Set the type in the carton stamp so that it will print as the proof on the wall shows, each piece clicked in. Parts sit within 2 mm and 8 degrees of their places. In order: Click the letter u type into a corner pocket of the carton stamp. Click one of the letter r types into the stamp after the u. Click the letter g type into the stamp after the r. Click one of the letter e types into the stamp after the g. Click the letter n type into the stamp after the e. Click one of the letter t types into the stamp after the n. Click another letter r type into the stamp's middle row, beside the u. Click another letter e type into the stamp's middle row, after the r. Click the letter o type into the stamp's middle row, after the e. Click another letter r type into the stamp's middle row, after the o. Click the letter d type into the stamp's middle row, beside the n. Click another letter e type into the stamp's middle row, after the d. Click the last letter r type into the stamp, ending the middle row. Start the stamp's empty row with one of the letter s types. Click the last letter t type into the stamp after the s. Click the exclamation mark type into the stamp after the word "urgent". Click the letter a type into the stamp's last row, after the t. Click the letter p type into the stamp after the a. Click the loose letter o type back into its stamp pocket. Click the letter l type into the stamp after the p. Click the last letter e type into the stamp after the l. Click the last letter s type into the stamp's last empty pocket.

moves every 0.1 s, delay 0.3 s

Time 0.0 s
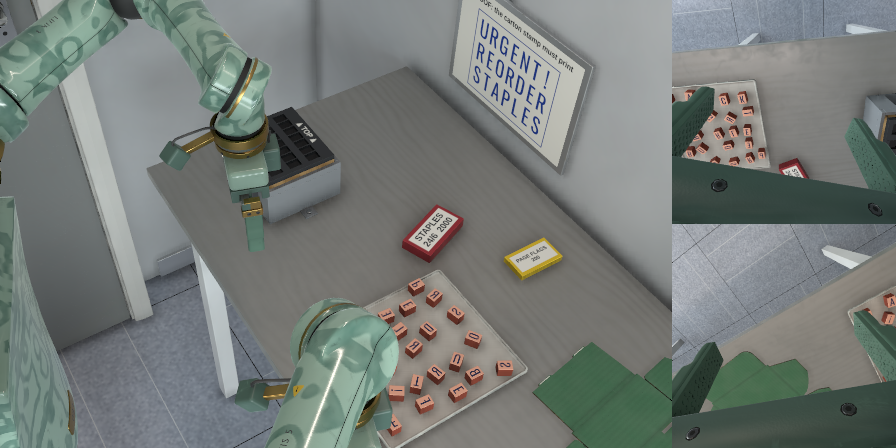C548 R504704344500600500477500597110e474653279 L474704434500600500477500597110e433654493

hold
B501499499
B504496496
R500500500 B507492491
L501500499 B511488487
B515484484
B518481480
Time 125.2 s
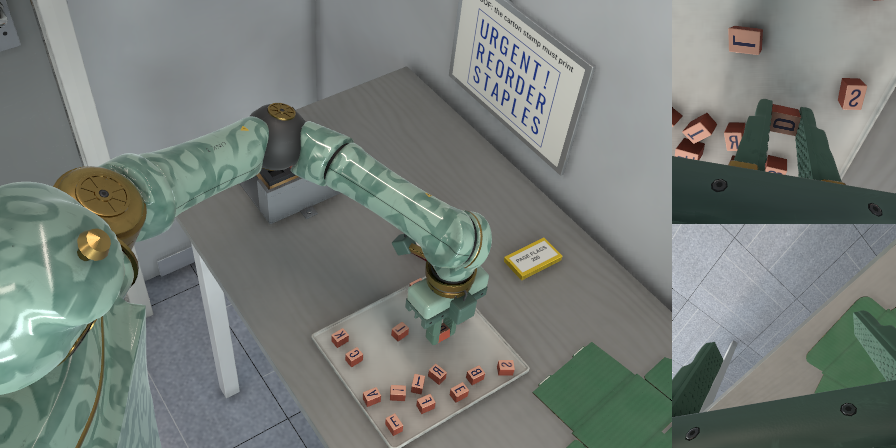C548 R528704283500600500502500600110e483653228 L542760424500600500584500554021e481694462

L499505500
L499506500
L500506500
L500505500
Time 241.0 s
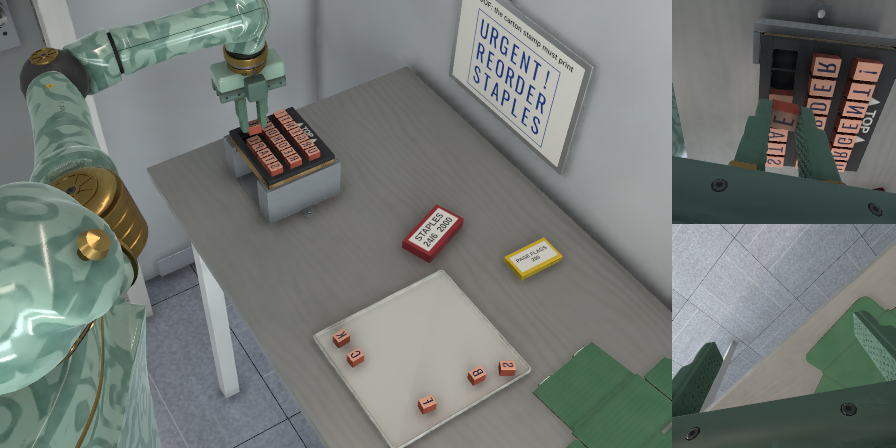C548 R528704283500600500502500600110e483654228 L466735512500600499590500544021e404682476

hold
L499501500
L499506500501499500500
L499511501501498500500
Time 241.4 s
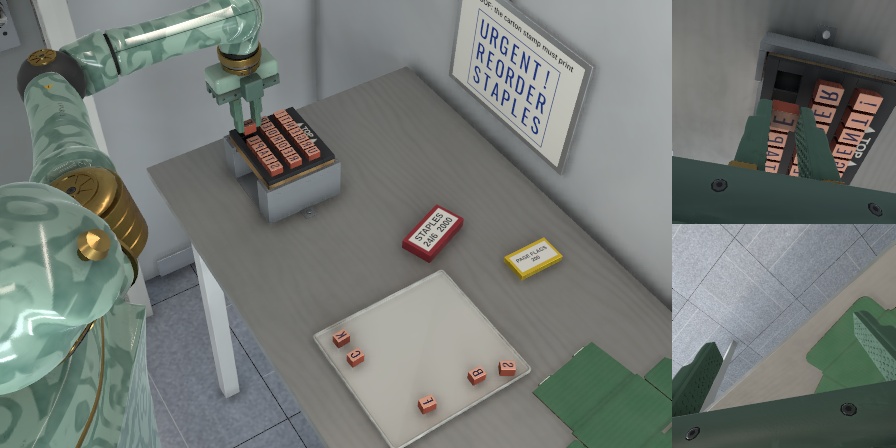C548 R528704283500600500502500600110e483654228 L464737515500600499586500551021e403682475

L499511501500498500500
L499509500
L500505500
hold
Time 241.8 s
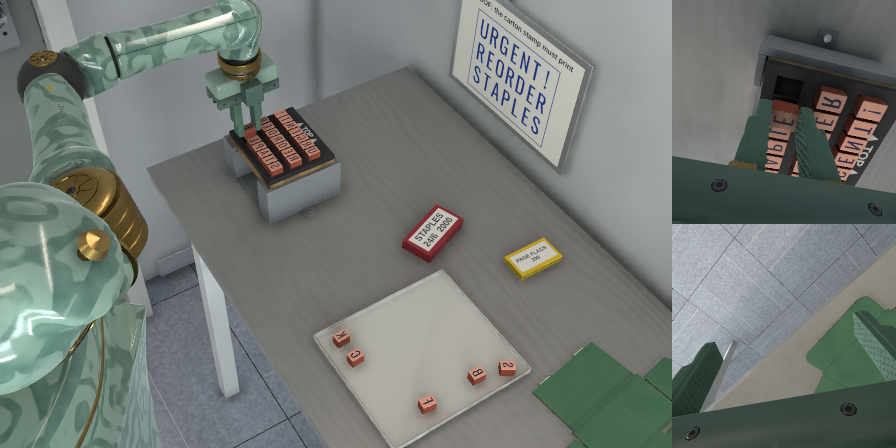C548 R528704283500600500502500600110e483654228 L464740515500600500585500553021e403683475

hold
hold
L500501500
L500499500
L500499499
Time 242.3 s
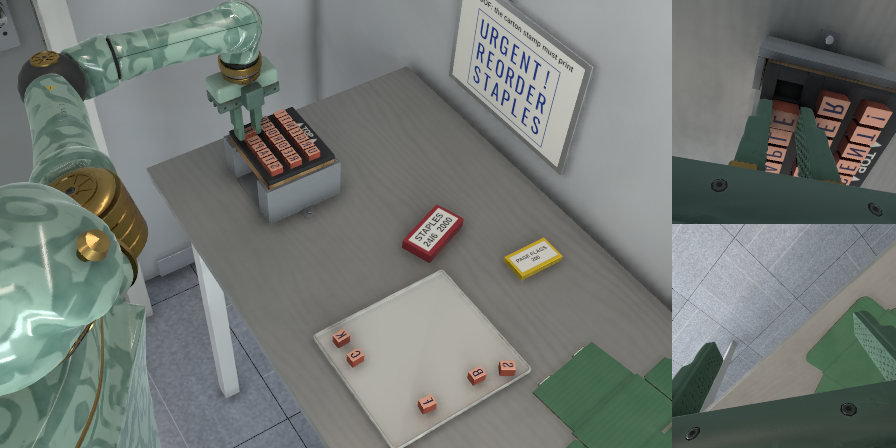C548 R528704283500600500502500600110e483654228 L464741515500600500585500553021e403683475

hold
L500501499
L500502499
hold
hold
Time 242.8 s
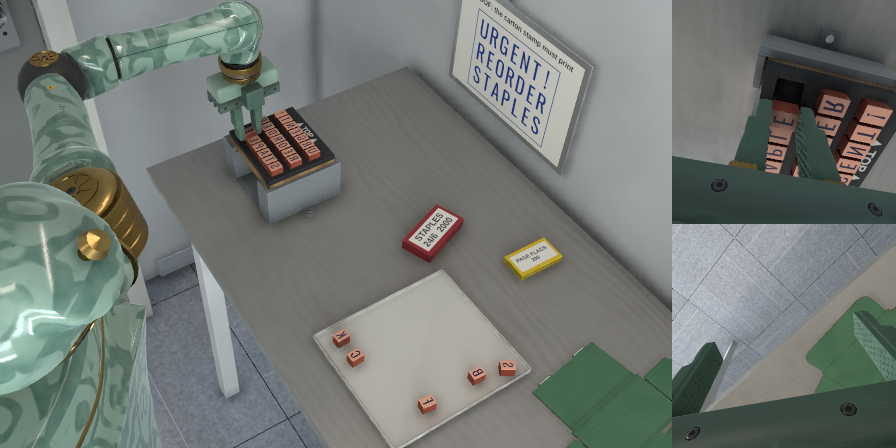C548 R528704283500600500502500600110e483654228 L464741515500600500585500553021e403683475

hold
L500506500e500505500
L500512500e501506500
L500510500e501504501
Le501504499
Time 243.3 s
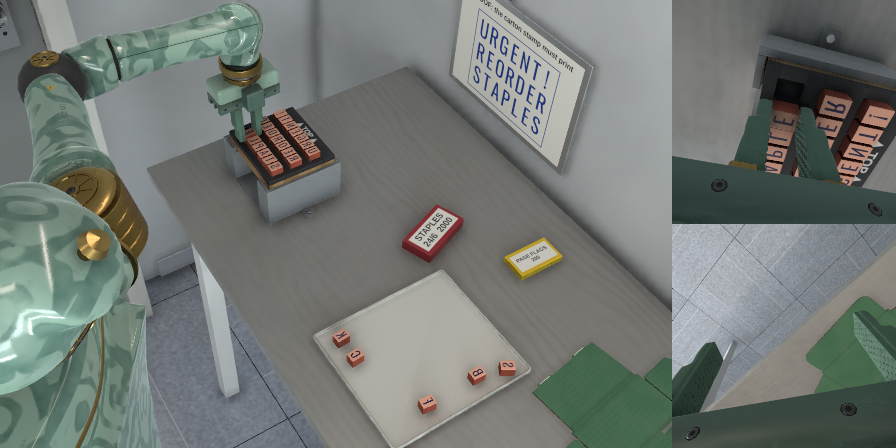C548 R528704283500600500502500600110e483654228 L464742514500600500585500553021e403683475

L499505500
L499501500
hold
hold
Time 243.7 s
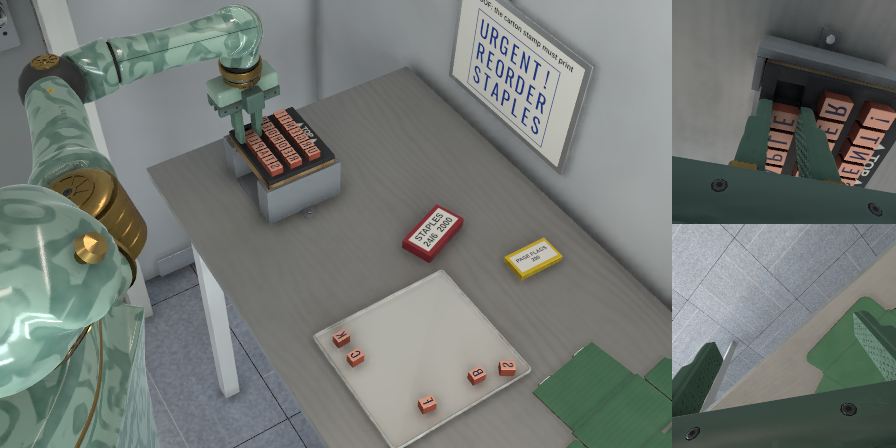C548 R528704283500600500502500600110e483654228 L464743514500600500585500553021e404684475

hold
L500501500500500500510
L500501500500500500506
L500500500
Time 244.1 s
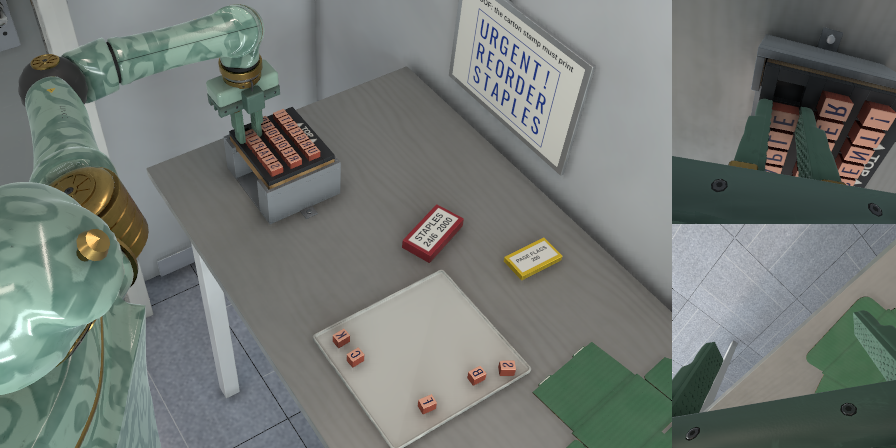C548 R528704283500600500502500600110e483654228 L464743514500600500585500553021e403684475

hold
L500493500
L499482500
L507479492500496500500
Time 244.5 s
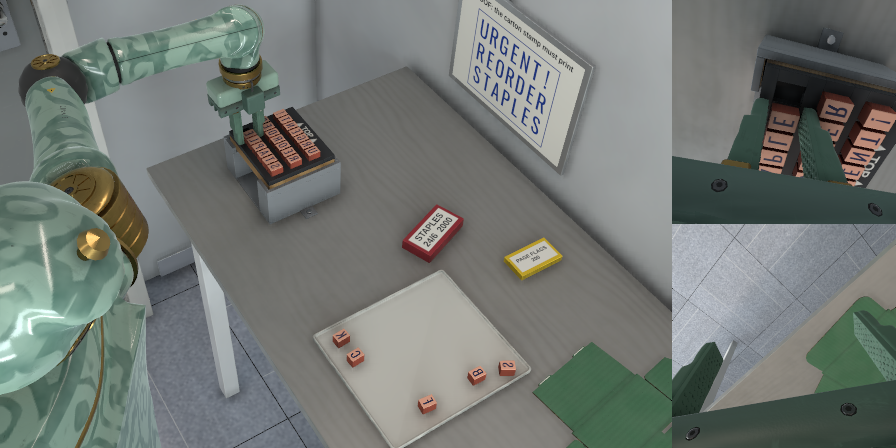C548 R528704283500600500502500600110e483654228 L464743515500600500585500553027e403684475

L521487478499488501500
L535495464499479501500e516492507
L543500455499471500500
L547502451500467500500
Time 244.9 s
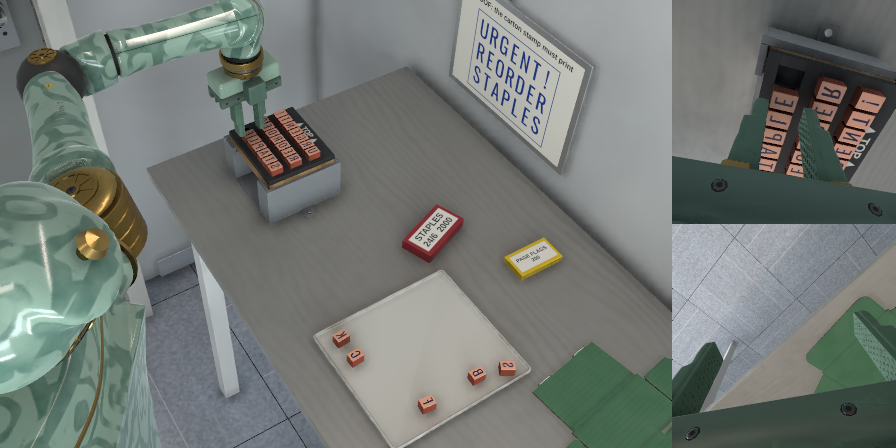C548 R528704283500600500502500600110e483654228 L466737512500600500582500557027e403682475

L548504449499465500500
L549505449499465500500
L549506450499465500500
L548507450499465500500
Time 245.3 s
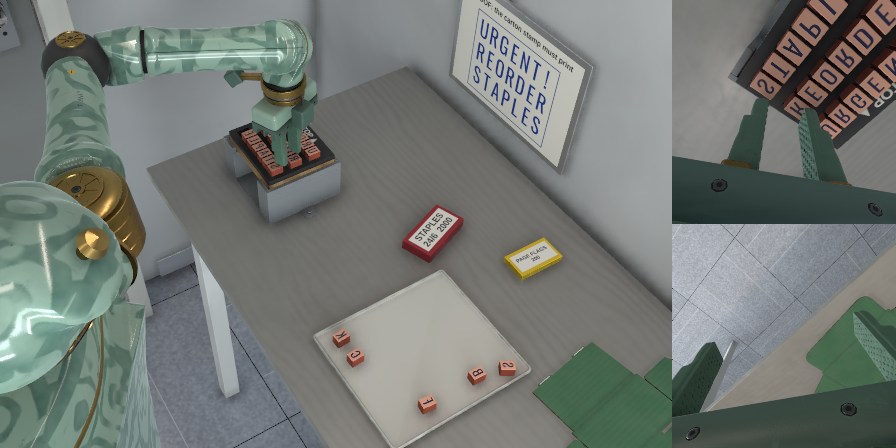C548 R528704283500600500502500600110e483653228 L485737494500600500551500586027e412677479

L548507450499465500500
L549507450499465500500
L549507450499465500500
L548508450500465500500e558500486
